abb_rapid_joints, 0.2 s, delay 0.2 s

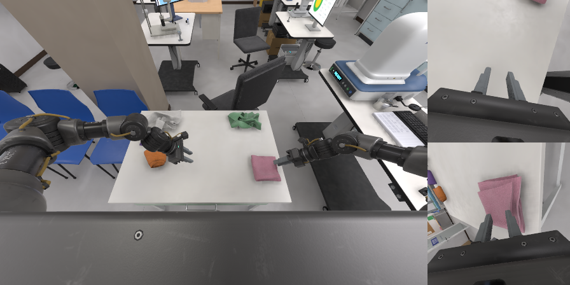R joints 55 64 -93 94 -37 19 115, 419 -329 872, 3 65 -76, 3 -76 -65, 29. L joints 66 40 -95 114 -46 -17 69, 431 115 919, 8 -51 -86, -99 -16 0, 34. Torso joints 861. Base. Camera 120 0 1543, 53 0 -85, 0 -100 0
T_ROB_R: MoveAbsJ [55.0,63.8,-92.9,94.5,-36.7,18.5,115.1], vmax, fine, tool0;
T_ROB_R: g_MoveTo 28.6;
T_ROB_L: MoveAbsJ [65.6,40.2,-95.4,113.6,-45.6,-16.9,68.7], vmax, fine, tool0;
T_ROB_L: g_MoveTo 34.2;
Set_torso [861.4];
Set_base [0.0,0.0,0.0];

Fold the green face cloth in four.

T_ROB_R: MoveAbsJ [56.1,65.6,-92.5,94.7,-38.4,20.2,114.5], vmax, fine, tool0;
T_ROB_L: MoveAbsJ [65.6,40.2,-95.4,113.6,-45.6,-16.9,68.6], vmax, fine, tool0;
Set_base [0.1,0.0,0.0];
